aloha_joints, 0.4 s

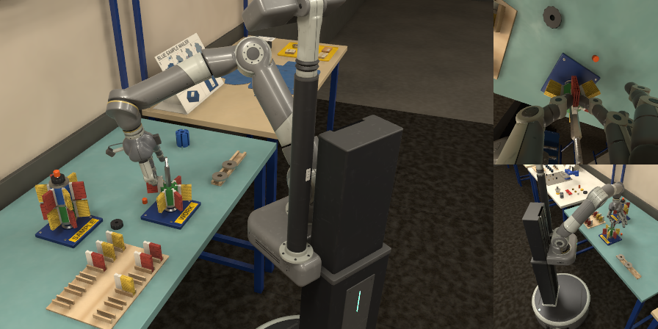R joints -1 35 59 96 -68 97 67, 465 314 147, 2 -24 -97, 90 -42 12, 3, tips 0 -15 175, 30 95 176, 0 12 177, -30 95 176. Torso joints 690. Base. Camera -800 831 986, 70 -49 -51, -58 -82 -1
[-0.015, 0.618, 1.036, 1.671, -1.189, 1.685, 1.161, 0.02, 0.000, -0.015, 0.175, 0.030, 0.095, 0.176, 0.000, 0.012, 0.177, -0.030, 0.095, 0.176, 0.690, 0.000, 0.000, 0.000]

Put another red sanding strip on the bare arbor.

[-0.016, 0.628, 1.030, 1.685, -1.189, 1.661, 1.182, 0.00, 0.000, 0.004, 0.166, 0.030, 0.095, 0.176, 0.000, -0.018, 0.161, -0.030, 0.095, 0.176, 0.690, 0.000, 0.000, 0.000]
